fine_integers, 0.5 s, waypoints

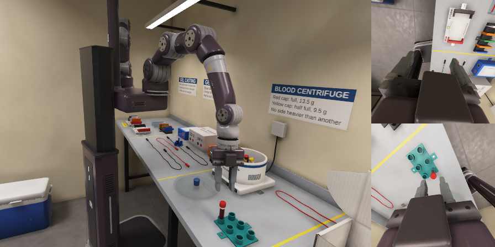R 14 -656 137, -6 -9 -99, -81 59 0, 33. L 190 432 297, 0 -1 -100, 94 -34 0, 94. Base. Camera -461 -993 464, 65 73 -23, 76 -65 5
1430,-65578,13687,13817,-27138,814,3324,18993,43218,29666,25661,18057,-76,9400,0,0,0

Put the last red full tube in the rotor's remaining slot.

1595,-65456,7412,13837,-27206,769,3324,19085,43190,29655,25682,18071,-93,9400,-26,-8,-1
